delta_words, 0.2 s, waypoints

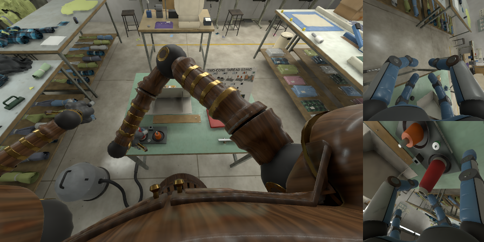R -291 715 364, -7 73 68, -99 0 -10, 43, tips 0 -32 178, 127 0 172, -1 31 178, -117 0 176. L -592 600 450, -44 61 66, -55 -77 34, 44, tips 0 32 179, 32 0 178, 0 -32 179, -32 0 179. Base. Head -11 58. Camera 867, 0 85 52, 100 0 0

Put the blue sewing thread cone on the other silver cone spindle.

R right 19 up 30 near 9 tipnear 2 ccw 2 tipright 5 open 18t500492500i508500495m500510500r483500491 L right 0 open 1t500500500i500500500m500500500r500500500 B500500500 E500500
